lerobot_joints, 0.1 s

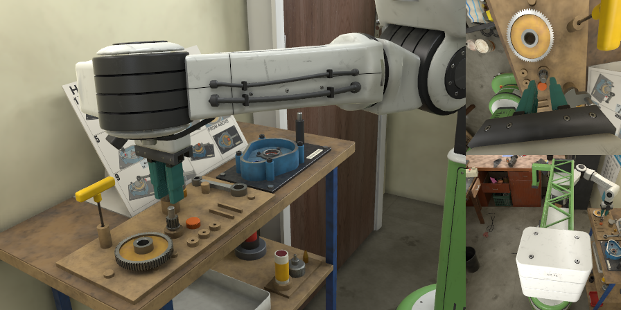R joints 18 96 99 107 -93 -80 49, 466 -404 956, 1 0 -100, 12 -99 0, 27. Torso joints 406. Base. Camera 983 283 1376, -65 -65 -38, -68 73 -7
{"j1.pos": 18.4, "j2.pos": 95.7, "j3.pos": 99.1, "j4.pos": 106.6, "j5.pos": -92.6, "j6.pos": -79.9, "j7.pos": 49.0, "grip.pos": 28, "t1.pos": 406.2, "forward.pos": 0.0, "left.pos": 0.0, "turn_left.pos": 0.0}

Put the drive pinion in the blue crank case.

{"j1.pos": 18.4, "j2.pos": 95.4, "j3.pos": 99.3, "j4.pos": 106.5, "j5.pos": -92.3, "j6.pos": -79.8, "j7.pos": 49.1, "grip.pos": 28, "t1.pos": 406.1, "forward.pos": 0.1, "left.pos": 0.0, "turn_left.pos": 0.0}
